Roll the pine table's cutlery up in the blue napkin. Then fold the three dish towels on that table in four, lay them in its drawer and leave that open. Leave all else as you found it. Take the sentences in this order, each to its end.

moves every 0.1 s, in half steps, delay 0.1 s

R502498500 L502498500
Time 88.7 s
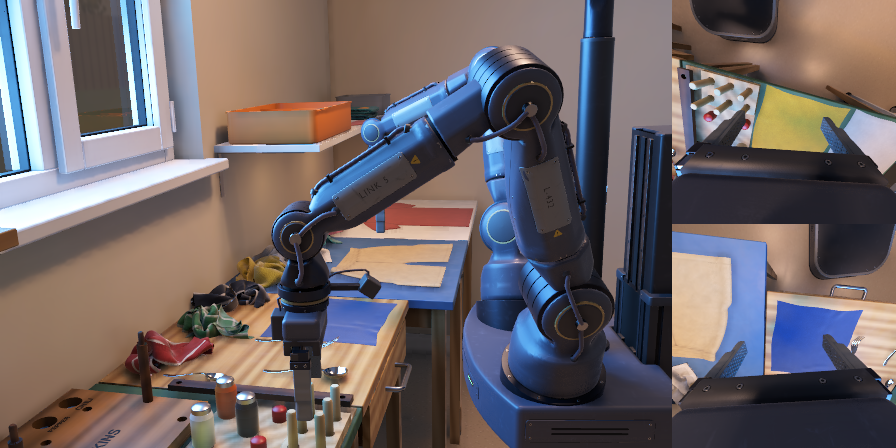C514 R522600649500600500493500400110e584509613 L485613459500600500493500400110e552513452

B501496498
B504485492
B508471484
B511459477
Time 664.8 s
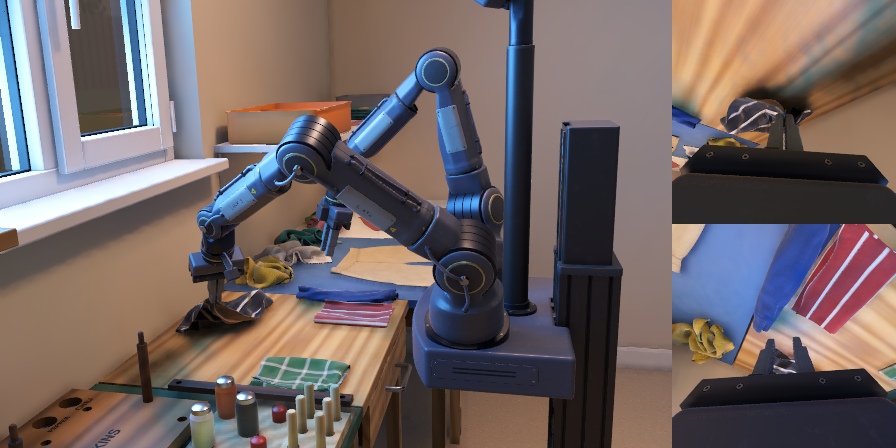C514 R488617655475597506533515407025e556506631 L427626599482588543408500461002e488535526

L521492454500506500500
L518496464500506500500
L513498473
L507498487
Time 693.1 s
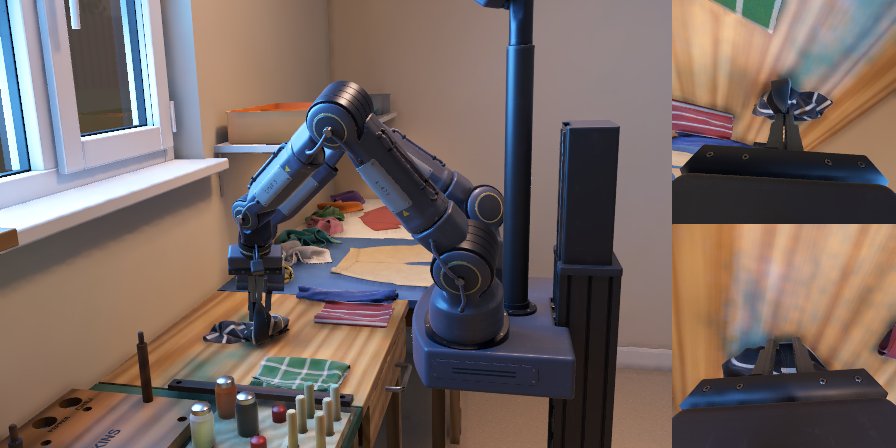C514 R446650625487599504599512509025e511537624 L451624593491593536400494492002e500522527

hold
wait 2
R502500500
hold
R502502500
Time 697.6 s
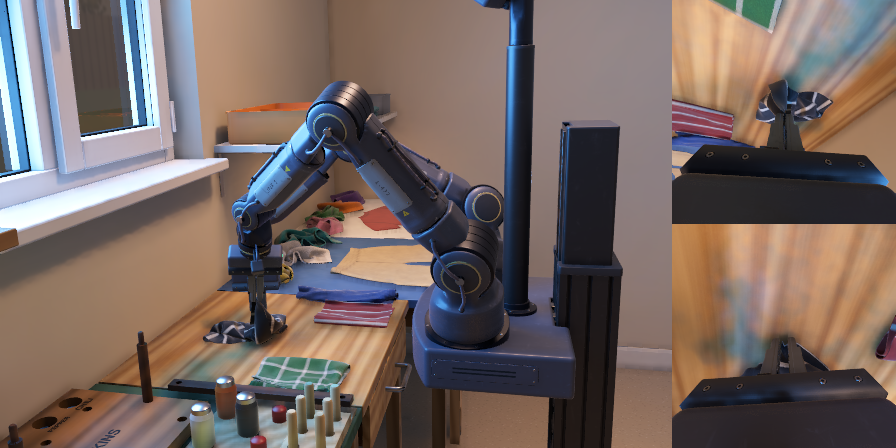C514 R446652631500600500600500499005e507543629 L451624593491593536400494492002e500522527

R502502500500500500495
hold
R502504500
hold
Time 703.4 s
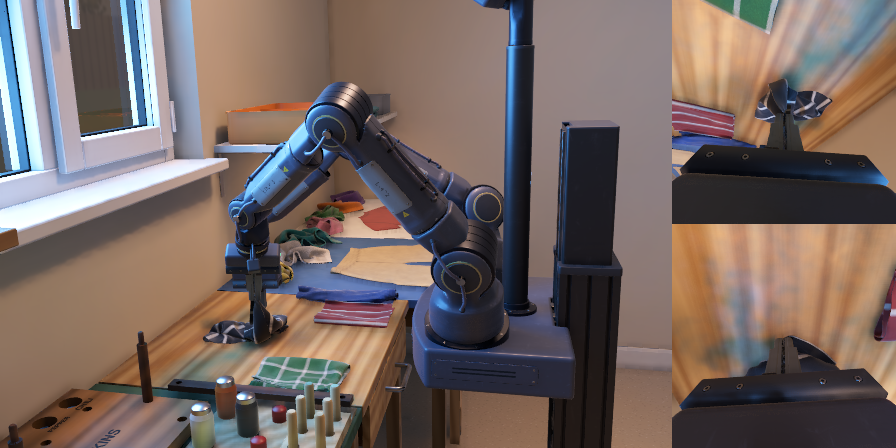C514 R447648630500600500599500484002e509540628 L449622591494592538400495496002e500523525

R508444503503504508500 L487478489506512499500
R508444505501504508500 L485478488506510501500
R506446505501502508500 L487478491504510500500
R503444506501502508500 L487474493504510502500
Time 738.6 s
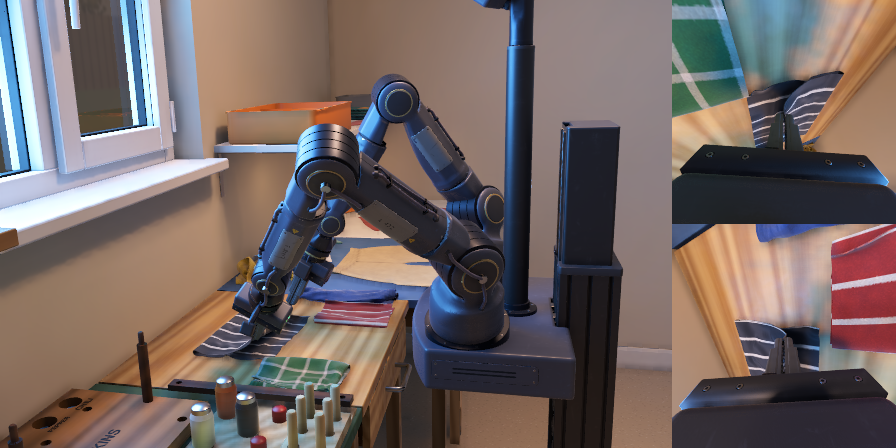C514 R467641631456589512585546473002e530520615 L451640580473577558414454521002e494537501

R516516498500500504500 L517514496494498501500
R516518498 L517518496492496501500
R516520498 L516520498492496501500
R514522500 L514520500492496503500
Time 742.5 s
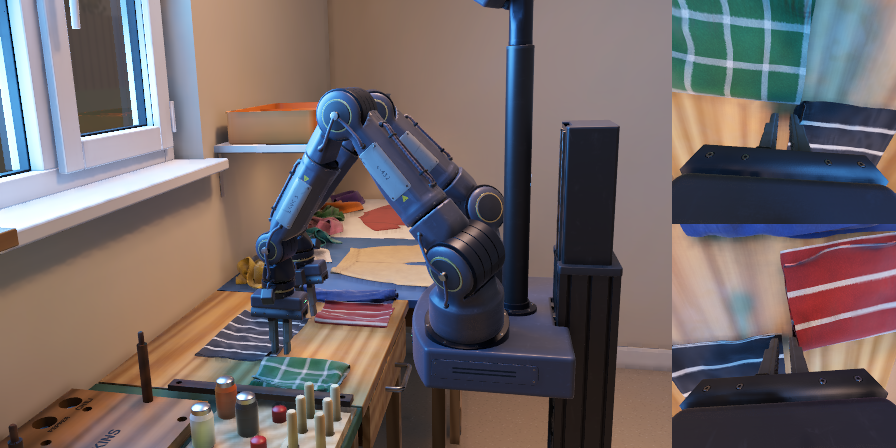C514 R477647628510599497595489471014e520527630 L464647577499600501403499524015e504523558

R502478498502500502503 L506476503498498498500
R502478498502502504503 L502476502500496500500
R502478498502504504505 L502476502500496500503
R500476498501504506500 L502476500500494500500
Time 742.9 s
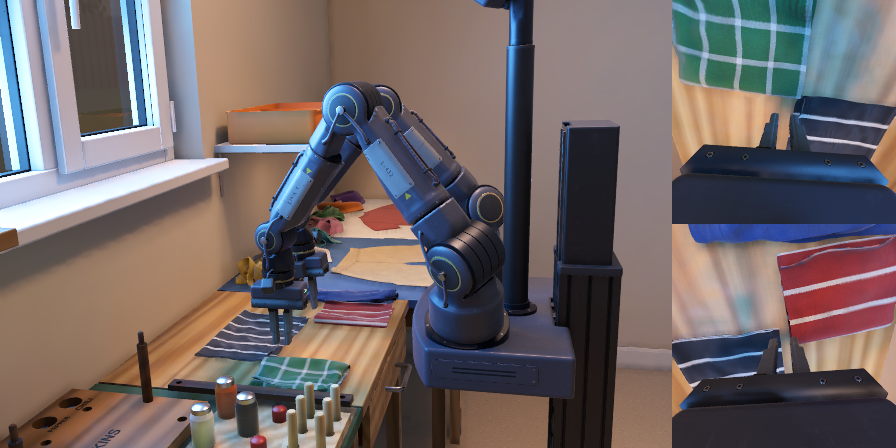C514 R477642628508600498595492469019e523524629 L465642577500600500403500522015e507521557

R500478498501504506500 L502478500500494500505
R502482498501506506500 L502480500500494500500
R502488500502504504500 L502486500500494500500
R502492500502502502500 L500492500
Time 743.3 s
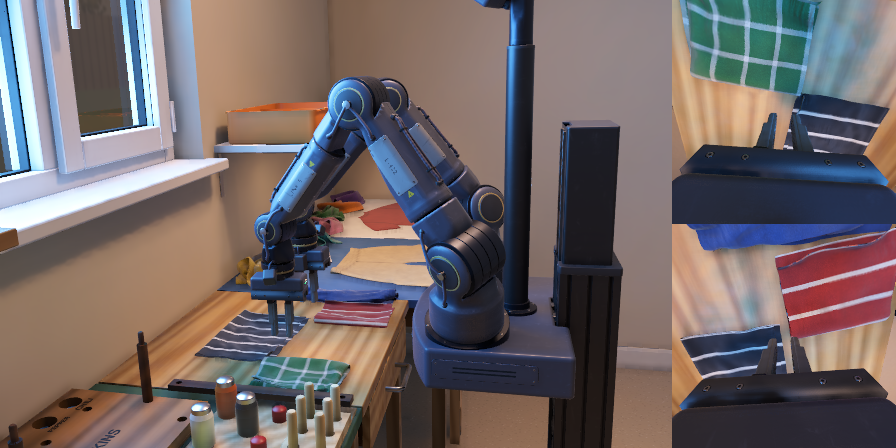C514 R477638627504600499594496466019e527521629 L465638577500600500402500518020e509519556

hold
hold
hold
R500500500500506502503 L498496504500504500500
R498500500500514502504 L493492507500510502500
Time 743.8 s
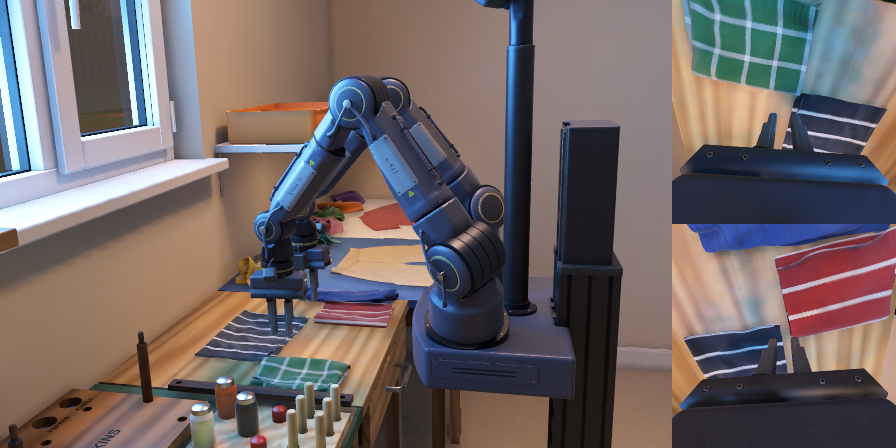C514 R477638627503600499594497465019e527521628 L465638578500600500402500518020e509519556

R498500500502524502500 L489488509500514502500
R496498502502530504507e501502476 L487484513500518502500
R496498502502532504500 L484482516500520502500
R494500501502534504500 L484484516500520502503e497504506
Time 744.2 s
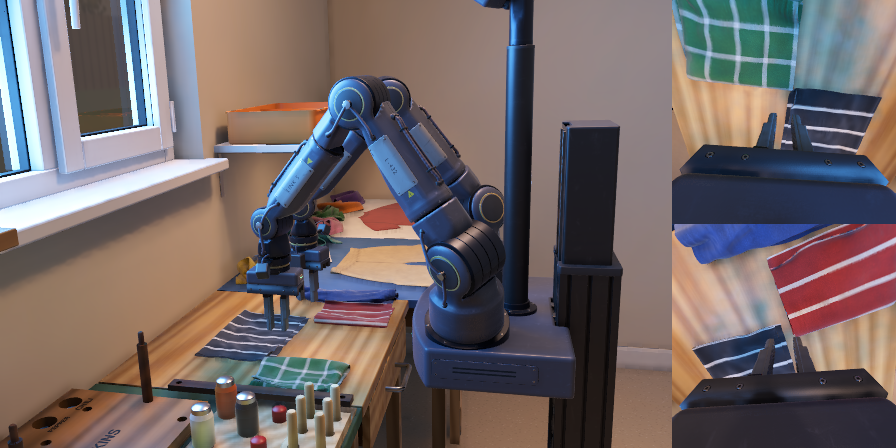C514 R476638628501600499585499448026e528521624 L462635580499600500404499529020e509519555

R494500499502534504500 L482486516500520502500e495504506
R496500502502532504503 L484486518500520502500e494504503
R496500502500532504500 L484486518500520502500e492506503
R496502502500534502500 L484490518500520502500e492508503
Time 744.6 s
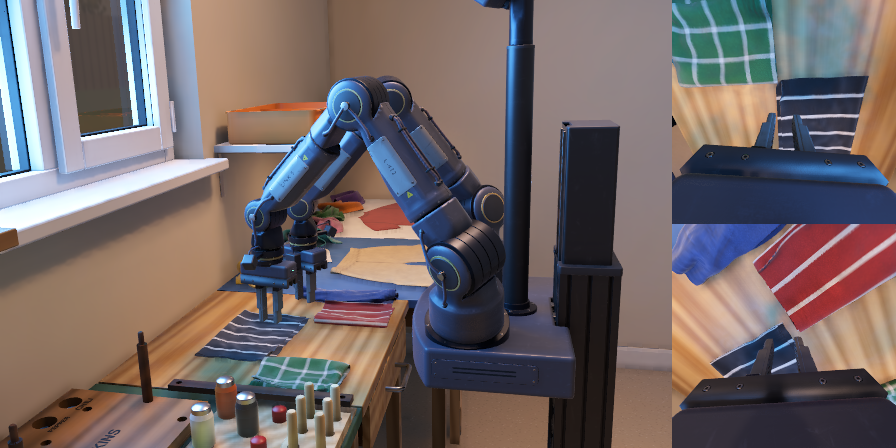C514 R475639628498600500570502428029e527521621 L458632584498600500410498543023e508519556

R496502500500534502500 L484492520500522502500e490510503
R496500500500532502504 L484492520500522502500e489510505
R496500502500532502500 L484492520500522502500e487510507
R496502502498534500500 L484494520500522502503e487510507
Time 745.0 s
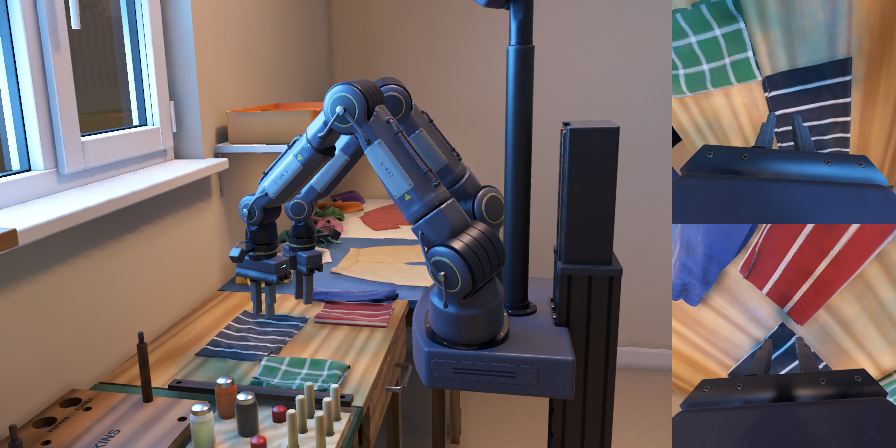C514 R473639628497600501549502413033e527522617 L454631588497600500418497558023e506521557

R496504502498532500500 L483496522500522502500e487512507
R496504502498532502504 L483498524500524502504e487514509
R496506500500534502500 L483496524500524502500
R496506500500532500500 L485496525500522502500
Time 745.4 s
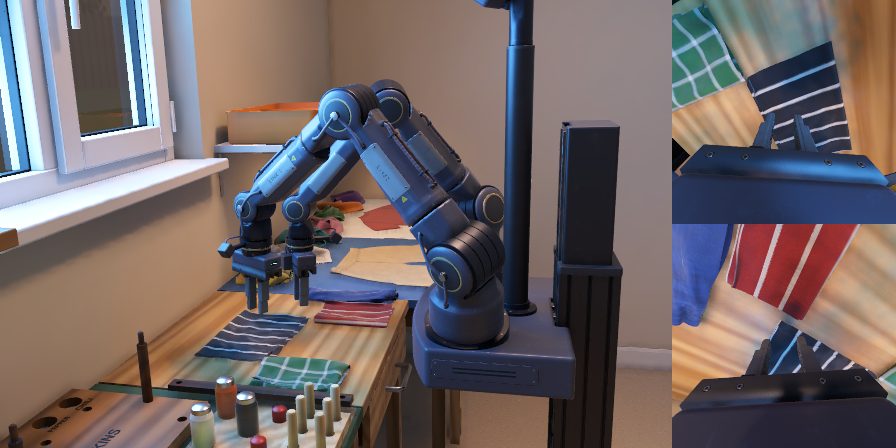C514 R472640628496600501523501403037e526524614 L449630594495600501431496573027e504524559

R494508499498532500500 L485496527500524502500
R496510502496534500503 L483496528500526502503
R498510502498532500500 L485498529500524502500
R496510502498532502500 L485498529500524502500
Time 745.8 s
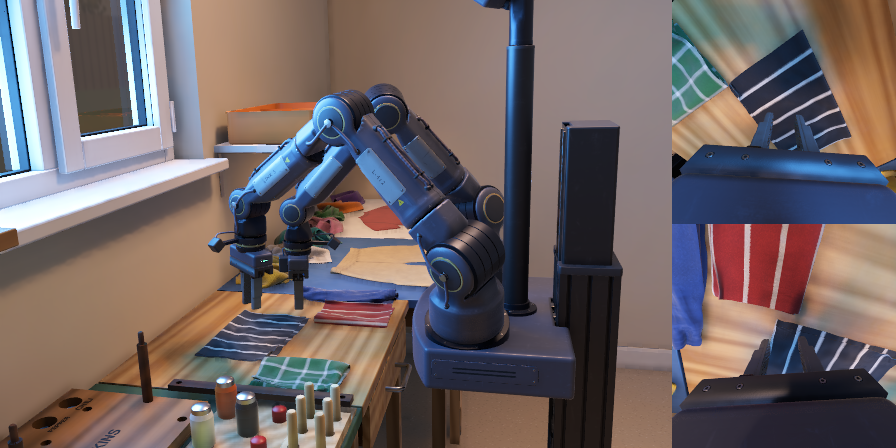C514 R471642629497600500501500400040e524527612 L446630599495600501444496583030e501527560

R496512500498534502500 L485496529500524502500
R496512502498532500500 L485498529498524502500
R498508502498524500500 L487498523498520502500
R498506502498518500503 L492500517500514502500
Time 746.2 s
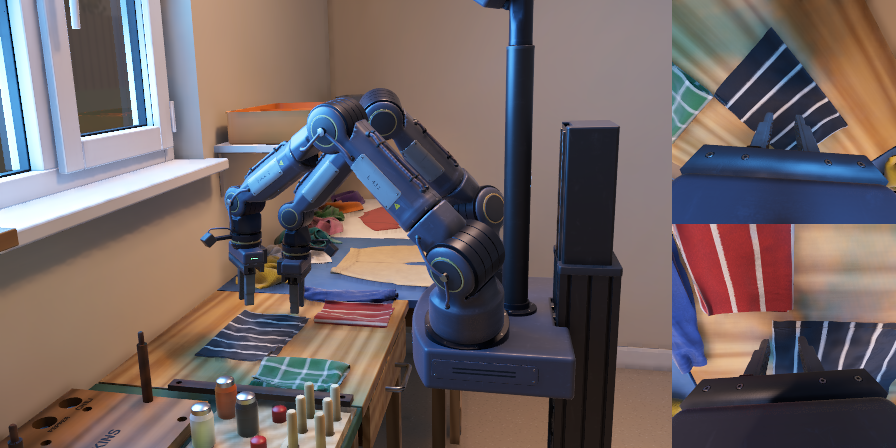C514 R469645629496600499477498403040e522529610 L442630606494600501460496592030e498531563

R500502500498510500500 L497498510502508502500
hold
L502498500500500500500
R502500498
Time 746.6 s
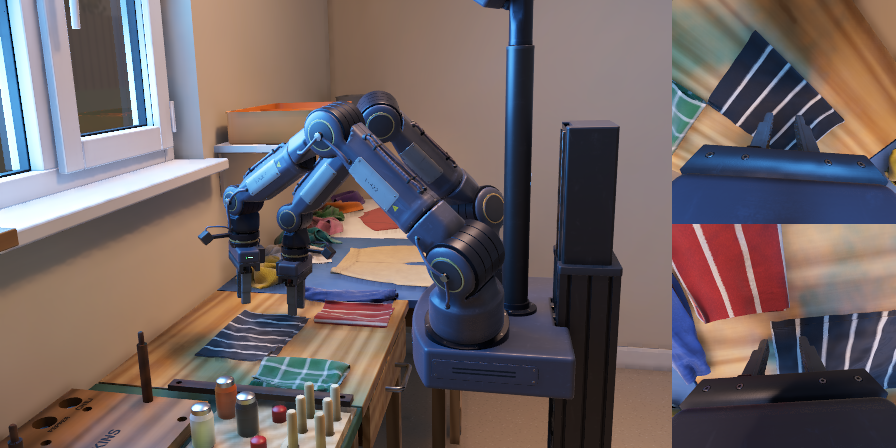C514 R469646629496600498471497404043e521529610 L441630607493600502465496593030e498531563

hold
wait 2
R502502500
R504508498
R504516498
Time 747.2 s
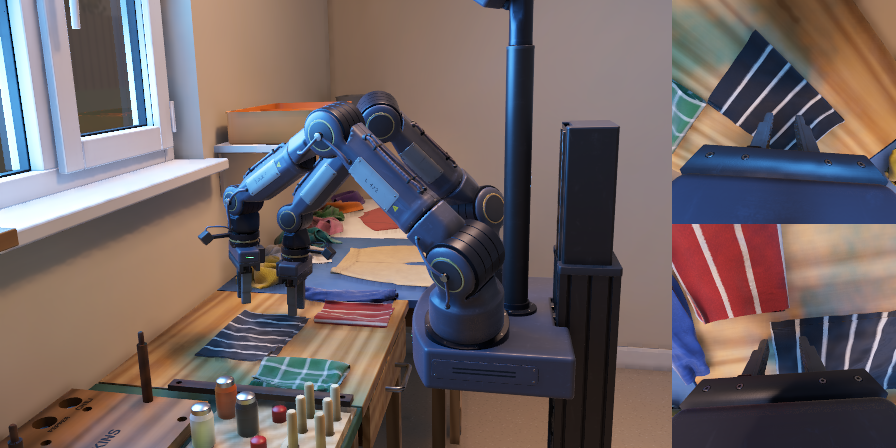C514 R469646629496600498471497404043e521530610 L441630608493600502465496593030e498531563

R504518498500498498500
R504516500
R504510500
R504506498
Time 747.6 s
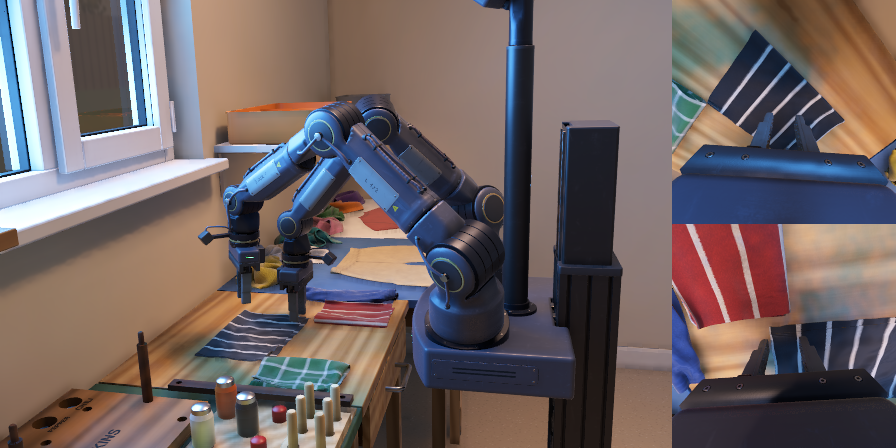C514 R470650629498600498472498404043e519532611 L441630608493600502465496593030e498531563

hold
R502498500
hold
hold
hold
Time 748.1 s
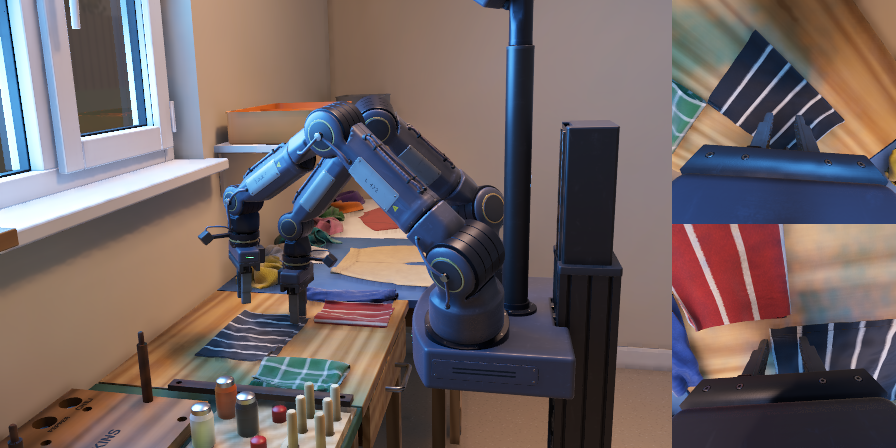C514 R470651629498600498472498404043e519532611 L441630608493600502465496593030e498531563

R502500498
R502504498
R500506500
R500506500
R500506498500500500495
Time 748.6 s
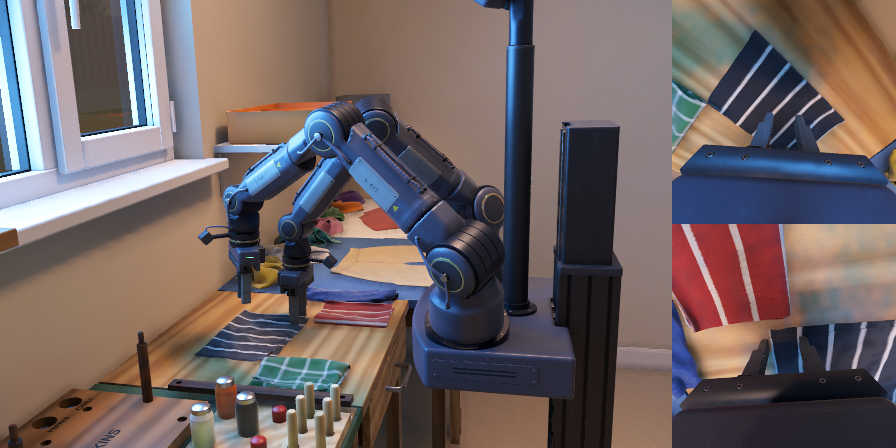C514 R470652628497600498472498404043e518532611 L441629608493600502465496593030e498531563

hold
R500506496502500500490
R501506494
R501506494502500500490
R502506498502500500496
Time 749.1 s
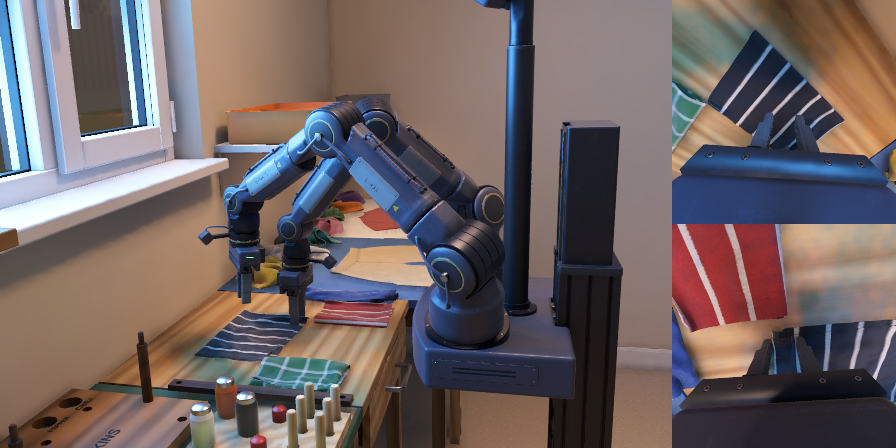C514 R469652627497600498472497404032e518533610 L441630607493600502465496593030e498531563

R502506496502500500490
R502506496502500500496
R502506498
R502506496
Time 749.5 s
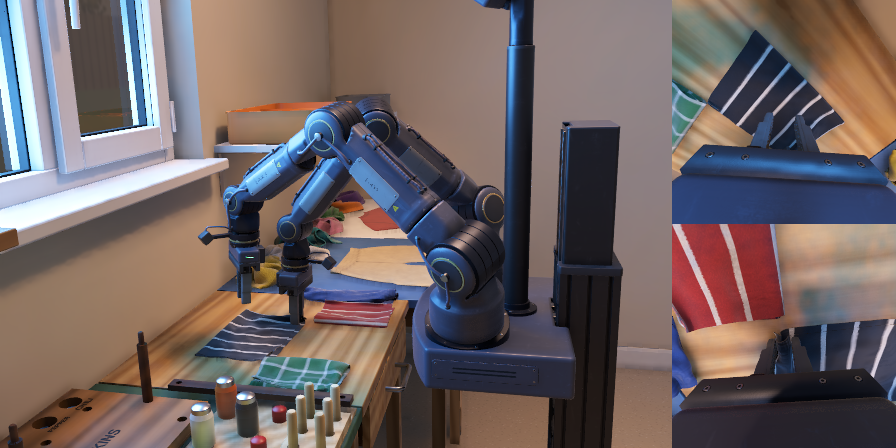C514 R469652627497600498472498404022e518533609 L441630607493600502465496593030e498531563

hold
R502506498500500500497
hold
hold
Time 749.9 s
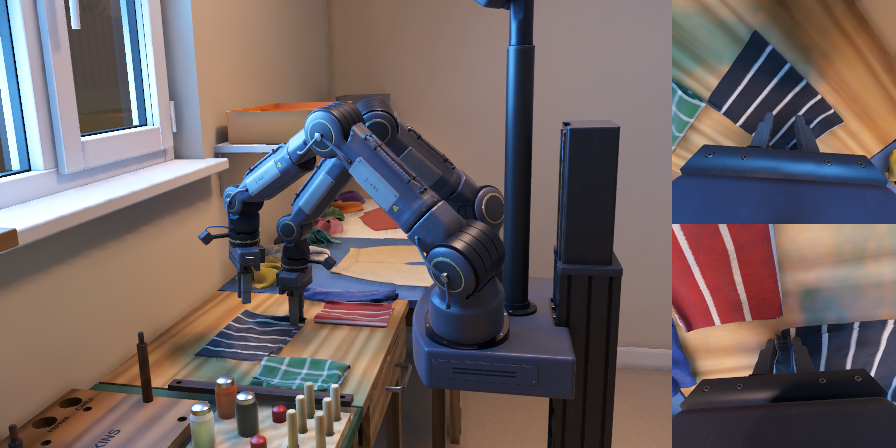C514 R469652626497600498472498404025e518533610 L441630608493600502465496593030e498531563

hold
R504506500
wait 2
R504506500502500498495
R502506498
